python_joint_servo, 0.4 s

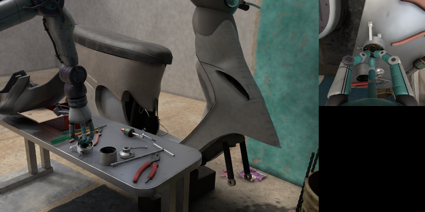R joints 4 59 110 4 4, 428 -27 501, 11 -1 -99, 98 -15 11, 9, tips 0 -11 123, 10 6 123, -10 6 123. Torso joints 369. Camera -156 -843 932, 73 61 -30, 65 -76 1
arm.servo_j([0.074, 1.035, 1.924, 0.073, 0.075])
arm.gripper.move(0.009)
arm.move_thumb(0.000, -0.011, 0.123)
arm.move_index(0.010, 0.006, 0.123)
arm.move_middle(-0.010, 0.006, 0.123)
torso.move(0.369)

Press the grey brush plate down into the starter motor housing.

arm.servo_j([0.070, 1.067, 1.905, 0.058, 0.078])
